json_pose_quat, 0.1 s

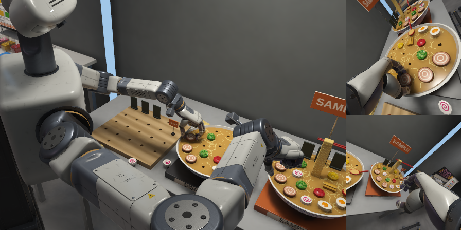R 580 -328 311, 21 2 -98, 97 9 21, 35, tips 15 22 125, 24 71 125, 7 71 125, -10 40 66, -22 39 60. L 554 107 110, 1 0 -100, -89 46 0, 35, tips 15 -21 124, 23 -72 125, 5 -71 125, -10 -43 56, -22 -42 50. Base. Camera 44 -757 888, 36 74 -56, 91 -42 3
{"right": {"position": [0.580, -0.328, 0.311], "rotation": [0.072, 0.670, 0.735, 0.079], "gripper": 0.035, "thumb": [0.015, 0.022, 0.125], "index": [0.024, 0.071, 0.125], "middle": [0.007, 0.071, 0.125], "ring": [-0.010, 0.040, 0.066], "little": [-0.022, 0.039, 0.060]}, "left": {"position": [0.554, 0.107, 0.110], "rotation": [0.003, -0.520, 0.854, 0.000], "gripper": 0.035, "thumb": [0.015, -0.021, 0.124], "index": [0.023, -0.072, 0.125], "middle": [0.005, -0.071, 0.125], "ring": [-0.010, -0.043, 0.056], "little": [-0.022, -0.042, 0.050]}, "base": [0.000, 0.000, 0.000]}

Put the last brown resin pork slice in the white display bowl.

{"right": {"thumb": [0.015, 0.021, 0.125], "ring": [-0.010, 0.040, 0.065], "little": [-0.021, 0.039, 0.059]}, "left": {"position": [0.554, 0.107, 0.105], "gripper": 0.020, "thumb": [0.017, -0.044, 0.118], "index": [0.022, -0.059, 0.122], "middle": [0.005, -0.060, 0.121], "little": [-0.021, -0.041, 0.051]}}
